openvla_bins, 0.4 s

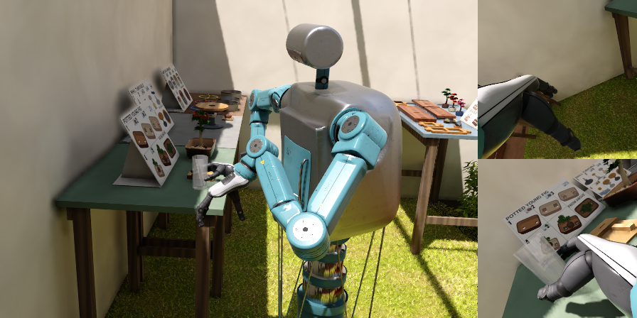R -149 64 1874, -79 32 -52, -60 -25 76, 76, tips 15 1 124, 21 92 126, 4 92 125. L -48 165 1329, -3 95 30, 96 -6 29, 96, tips 15 12 123, 21 -106 124, 4 -106 125. Base. Camera 678, 4 -95 -30

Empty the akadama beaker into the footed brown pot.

150 116 142 128 128 128 205 128 128 128 128 128 128 128 128 128 128 128 128 128 128 128 255 128 128 128 128 128 128 128 128 128 128 128 128
